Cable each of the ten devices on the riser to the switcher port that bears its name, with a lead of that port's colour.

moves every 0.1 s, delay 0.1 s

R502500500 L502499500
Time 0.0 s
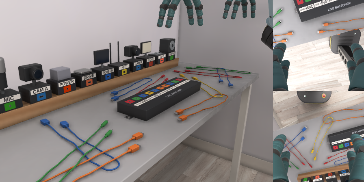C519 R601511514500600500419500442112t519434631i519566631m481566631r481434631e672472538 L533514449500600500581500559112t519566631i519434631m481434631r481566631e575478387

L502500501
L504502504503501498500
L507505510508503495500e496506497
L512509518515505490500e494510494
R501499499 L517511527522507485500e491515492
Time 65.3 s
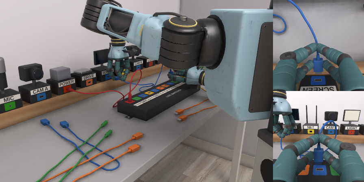C519 R539568517421494561561497579000t519497630i519506632m481515631r481486631e653542482 L482575512502600497437499422000t518501630i519492632m481485631r481514631e475510437

hold
hold
R501505501 L497499503499500499500
R501511503 L494499506499500498500
R501514503 L491499508499500497500
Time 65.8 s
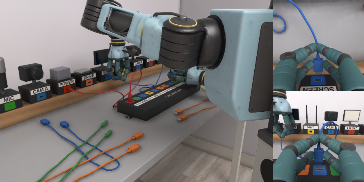C519 R539569517421494561561497579000t519497630i519506632m481515631r481486631e653542482 L481575512502600497437499422000t518501630i519492632m481485631r481514631e475510437

R501513502500501500500 L491500508499500498500
R500510501498501497500 L492500506
R500507500497501495500 L493499505
R500504500 L494500504501500501500
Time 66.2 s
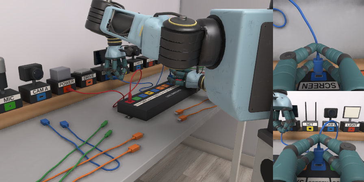C519 R539573518421494561561497579000t519497630i519506632m481515631r481486631e652544481 L479575515505600495437499423000t518501630i519492632m481485631r481514631e477512440

R501504500498500497500 L494500504502500503500
R501503500
L497500502
hold
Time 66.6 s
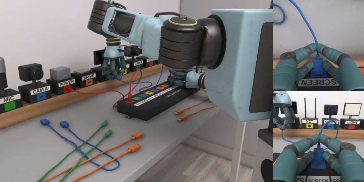C519 R539573518421498562562497579000t519497630i519506632m481515631r481486631e651543482 L477575516503600496437499423000t518501630i519492632m481485631r481514631e478512442

L498500501501500501500
hold
hold
hold
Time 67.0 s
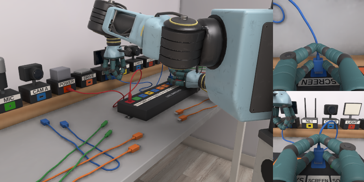C519 R539573518421498562562497579000t519497630i519506632m481514631r481486631e651543482 L477575516502600497437499423000t518501630i519492632m481485631r481514631e478512441

R501504499499500499500 L496499503
R501506499 L494498504501500501500
R501508499 L492498506
R501509499 L490499507t500469475
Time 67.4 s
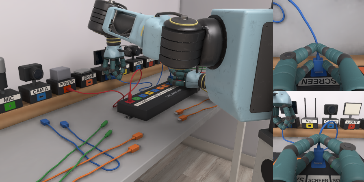C519 R539574518421498562562497579000t519497630i519506632m481515631r481486631e651543482 L477575516502600497437499423000t518501630i519492632m481485631r481514631e479512442

R501511499
R500511500 L492502505
L492503505
R498510501
